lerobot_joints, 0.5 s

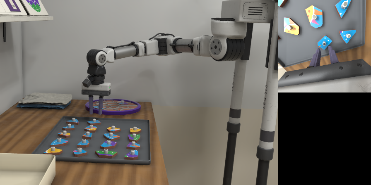R joints 65 87 -97 102 85 -83 -39, 730 -118 794, 0 0 -100, 97 -23 0, 26. Torso joints 605. Base. Camera 730 1363 1184, -12 -97 -20, -99 11 4
{"j1.pos": 64.7, "j2.pos": 86.8, "j3.pos": -97.3, "j4.pos": 102.1, "j5.pos": 85.1, "j6.pos": -83.4, "j7.pos": -39.0, "grip.pos": 24, "t1.pos": 605.1, "forward.pos": 0.0, "left.pos": 0.0, "turn_left.pos": 0.0}

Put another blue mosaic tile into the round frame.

{"j1.pos": 62.7, "j2.pos": 86.6, "j3.pos": -97.9, "j4.pos": 101.2, "j5.pos": 84.9, "j6.pos": -82.9, "j7.pos": -38.3, "grip.pos": 24, "t1.pos": 604.2, "forward.pos": 0.0, "left.pos": 0.0, "turn_left.pos": 0.0}
